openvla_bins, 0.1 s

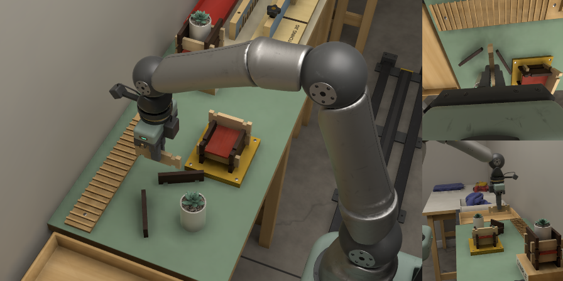R -114 26 1294, -3 65 76, 38 -70 61, 8. Camera 1135, 2 -65 -76

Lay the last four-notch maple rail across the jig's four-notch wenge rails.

145 122 134 128 128 128 0
